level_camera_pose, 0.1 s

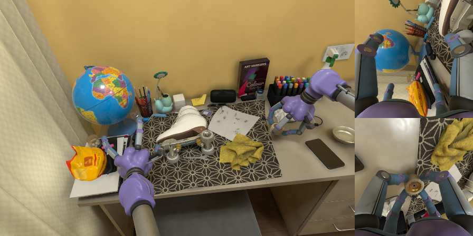R 390 698 682, -34 93 13, -62 -33 72, 50, tips 0 -34 179, 35 0 178, 0 36 179, -34 0 179. L -250 621 573, -26 20 94, 87 48 14, 195, tips 0 110 179, 110 0 179, 0 -110 179, -110 0 179. Camera 759, -7 66 75, 99 10 0
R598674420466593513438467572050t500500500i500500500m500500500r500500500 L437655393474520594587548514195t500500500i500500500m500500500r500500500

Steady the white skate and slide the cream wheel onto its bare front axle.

R601674420466593513438467571035t500521490i471500485m501471486r528500485 L438656393474521594586549512195t500505498
